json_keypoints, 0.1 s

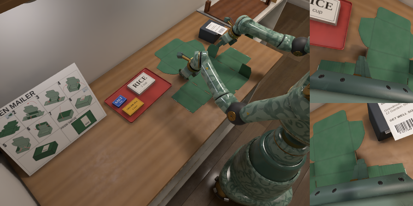R 603 -138 70, 47 13 -87, 1 -99 -15, 0. L 599 167 69, 48 -11 -87, 1 -99 14, 0. Base. Camera 99 878 989, 42 -41 -81, -71 -71 0
{"right": {"points": [546.3, -154.1, 174.4, 603.0, -128.1, 71.4, 603.1, -147.9, 68.4]}, "left": {"points": [542.4, 180.4, 174.1, 599.5, 156.9, 70.8, 599.3, 176.7, 68.1]}, "base": [0.0, 0.0, 0.000]}

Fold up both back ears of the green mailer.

{"right": {"points": [546.4, -127.6, 173.9, 602.6, -97.7, 71.6, 602.7, -117.8, 67.9]}, "left": {"points": [542.4, 154.1, 173.3, 599.8, 126.9, 71.0, 599.5, 146.8, 67.5]}, "base": [0.2, 0.1, 0.001]}
